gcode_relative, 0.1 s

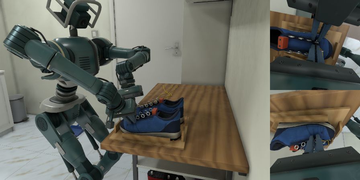R 453 -208 84, 13 66 -74, -96 -10 -26, 9. L 444 -168 92, 28 -22 -93, -96 -10 -26, 4. Base. Camera 795 -931 435, -39 88 -27, 92 40 -3

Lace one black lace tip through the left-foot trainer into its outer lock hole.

T1 G91 G1 X-0.2 Y-0.2 Z0.4 A0.0 B0.0 C0.0 S9.5
T2 G91 G1 X0.4 Y-2.1 Z-0.5 A0.0 B0.0 C0.0 S0.1
